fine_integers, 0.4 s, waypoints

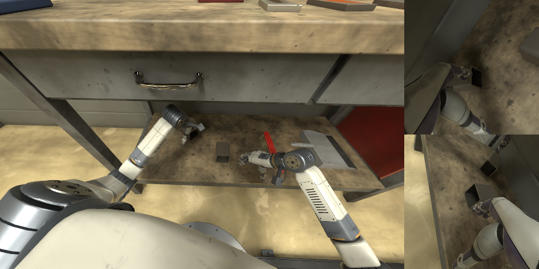R 477 -75 351, 0 0 -100, 36 93 0, 96, tips 15 -12 123, 21 106 124, 4 106 125, -13 107 122, -28 104 102. L 531 266 398, -7 9 -99, -100 1 7, 96, tips 15 12 123, 23 -106 124, 6 -106 125, -10 -40 67, -21 -39 60. Base. Head 22 49. Camera 123 29 933, 61 24 -75, 37 -93 0
47704,-7500,35056,-5798,-30868,-38,9600,1494,-1204,12306,2110,10565,12424,396,10633,12532,-1253,10668,12163,-2814,10436,10223,53076,26615,39836,-21960,22189,1720,9600,1510,1229,12299,2323,-10557,12428,594,-10619,12530,-991,-3997,6655,-2142,-3929,5950,0,0,0,3794,8497

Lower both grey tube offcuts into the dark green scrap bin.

54146,3119,37121,1416,-31392,-84,9600,1492,-1200,12307,2112,10562,12425,393,10631,12533,-1256,10666,12164,-2815,10434,10224,63175,32642,39835,-18460,25448,722,9600,1506,1197,12309,2259,-10567,12423,548,-10621,12530,-995,-4012,6663,-2123,-3933,5951,5,-5,0,3805,8494
